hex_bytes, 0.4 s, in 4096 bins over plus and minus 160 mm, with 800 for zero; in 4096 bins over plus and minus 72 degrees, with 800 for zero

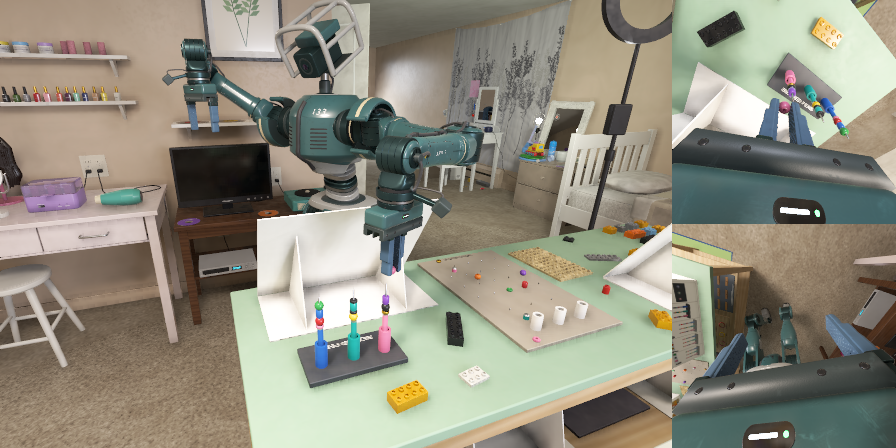R -399 101 1127, 0 100 0, -75 0 66, 110. L 102 310 608, -1 100 1, -74 0 -67, 15. Base. Camera 504, 0 35 94, 100 1 0

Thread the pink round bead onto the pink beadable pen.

8008008008008008000007D18928468087FE8B3FF6800800800
